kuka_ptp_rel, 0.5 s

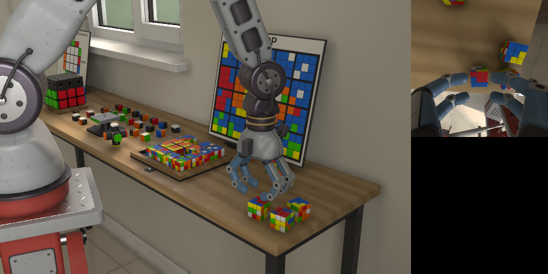R joints 96 36 122 0 22 56, 232 -458 832, 0 0 -100, -89 -46 0, 34, tips 18 -25 130, 18 25 130, -18 25 130, -18 -26 131. Torso joints 415. Base. Camera -568 -62 1286, 89 -31 -34, -34 -94 -2

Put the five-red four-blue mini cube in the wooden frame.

PTP_REL {A1 0.02, A2 2.61, A3 -0.26, A4 -0.05, A5 -2.35, A6 0.03}
GRIP(33.0)
SET_thumb({thumb_x 0.0, thumb_y 1.5, thumb_z 0.0})
